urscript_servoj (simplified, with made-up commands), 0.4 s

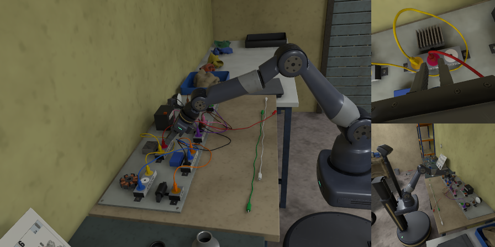R joints -9 48 58 -8 34 11, 761 97 68, 64 3 -77, 5 -100 1, 21. Torso joints 392. Base. Camera 372 1089 684, 26 -85 -46, -96 -24 -11
servoj([-0.1608, 0.8363, 1.0197, -0.1378, 0.5950, 0.1908])
rq_move(206)
set_torso([0.392])
set_base([0.000, 0.000, 0.0000])

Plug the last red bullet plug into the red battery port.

servoj([-0.1292, 0.6727, 1.0569, -0.0968, 0.8958, -0.0377])
set_base([0.000, 0.000, 0.0002])
